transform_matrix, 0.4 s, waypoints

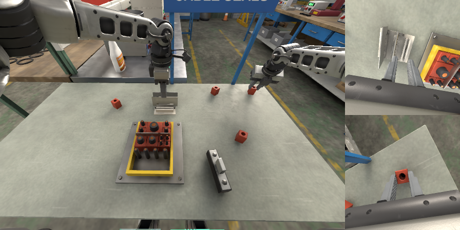R 642 -424 45, 36 -10 -93, -28 -96 0, 26. L 517 35 108, -1 0 -100, -100 1 1, 23. Base. Head 0 49. Camera 118 0 419, 66 0 -75, 0 -100 0
right matrix: 0.890 -0.279 0.359 0.642 -0.260 -0.960 -0.101 -0.424 0.373 -0.004 -0.928 0.045; gripper: 0.026
left matrix: -0.008 -1.000 -0.006 0.517 -1.000 0.008 -0.003 0.035 0.003 0.006 -1.000 0.108; gripper: 0.023
base: 0.000 0.000 0.000
head: 0.001 0.850

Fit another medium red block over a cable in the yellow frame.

right matrix: 0.890 -0.279 0.360 0.642 -0.260 -0.960 -0.101 -0.424 0.373 -0.004 -0.928 0.045; gripper: 0.019
left matrix: -0.010 -1.000 0.003 0.540 -1.000 0.010 -0.002 0.036 0.002 -0.003 -1.000 0.106
